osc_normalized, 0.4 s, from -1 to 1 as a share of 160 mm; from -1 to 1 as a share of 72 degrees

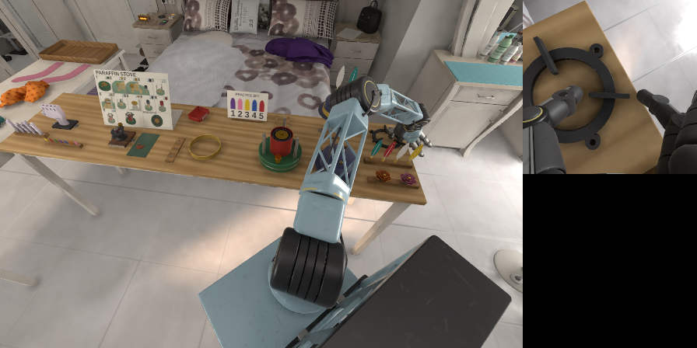R 291 -962 34, 11 -49 -86, -97 -25 2, 81, tips 0 -53 176, 30 124 158, 0 51 178, -30 116 164. Base. Camera 2 160 872, 50 -35 -79, -57 -82 0

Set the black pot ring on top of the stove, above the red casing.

[-0.002, -0.001, -0.032, 0.000, 0.000, 0.000, -0.07, 0.000, 0.000, 0.000, 0.000, 0.000, 0.000, 0.000, 0.000, 0.000, 0.000, 0.000, 0.000, 0.000, 0.000, 0.000]
